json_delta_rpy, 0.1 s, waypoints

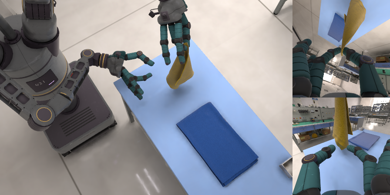R 432 540 965, 67 73 -13, 74 -67 0, 45, tips 0 -38 232, 37 164 207, 0 35 235, -37 164 206. L 550 679 1250, 61 1 -79, -46 82 -34, 0, tips 0 17 232, 37 -124 232, 0 -11 235, -37 -124 232. Camera 1093 176 2396, -34 17 -93, 54 84 -5

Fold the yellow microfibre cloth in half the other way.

{"right": {"position": {"x": -0.7, "y": -0.1, "z": -0.9}, "thumb": {"thumb_x": 0.0, "thumb_y": -0.5, "thumb_z": -0.1}, "index": {"index_x": 0.0, "index_y": -0.5, "index_z": 0.6}, "middle": {"middle_x": 0.0, "middle_y": 0.0, "middle_z": 0.1}, "ring": {"ring_x": 0.0, "ring_y": -0.2, "ring_z": 0.3}}, "left": {"position": {"x": -0.2, "y": 0.0, "z": 0.2}, "rotation": {"roll": 0.0, "pitch": 0.3, "yaw": -0.6}, "thumb": {"thumb_x": 0.0, "thumb_y": -16.9, "thumb_z": -7.4}, "index": {"index_x": 0.0, "index_y": -0.7, "index_z": -0.2}, "middle": {"middle_x": 0.0, "middle_y": 27.6, "middle_z": -13.6}, "ring": {"ring_x": 0.0, "ring_y": -1.4, "ring_z": 0.0}}}
